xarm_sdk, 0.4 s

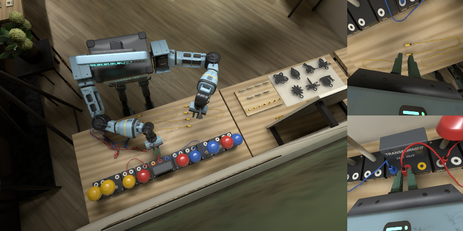R 637 92 886, 73 14 -67, 18 -98 0, 13. L 463 392 1003, 16 -8 -98, -48 -88 -1, 16. Base. Camera 848 85 2208, -33 13 -94, 24 97 5
right.set_servo_cartesian([636.9, 92.4, 885.9, -179.7, -48.1, 10.0])
right.set_gripper_position(99)
left.set_servo_cartesian([463.2, 391.5, 1003.1, -179.6, -10.6, -28.5])
left.set_gripper_position(122)
base.move(0.0, 0.0, 0.0)

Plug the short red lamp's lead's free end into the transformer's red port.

right.set_servo_cartesian([664.9, 94.1, 873.9, -179.8, -49.9, 6.6])
right.set_gripper_position(0)
left.set_servo_cartesian([463.2, 391.4, 1003.5, -179.6, -10.6, -28.5])
base.move(0.0, -0.2, 0.0)
